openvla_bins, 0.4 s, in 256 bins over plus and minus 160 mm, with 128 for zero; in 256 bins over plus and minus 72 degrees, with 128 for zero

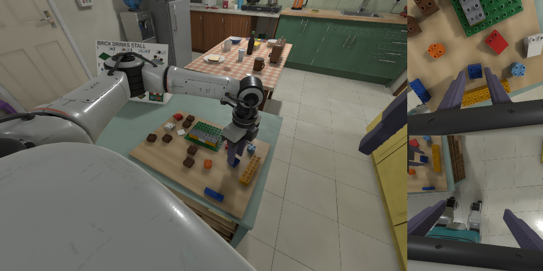R 256 40 160, 0 70 71, 75 47 -46, 128. L 113 75 572, 0 70 72, 71 -50 49, 42. Base. Head 41 45. Camera 513, 0 -70 -71

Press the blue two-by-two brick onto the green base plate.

128 128 128 128 128 128 255 128 132 132 128 128 128 84 128 128 128 128 128
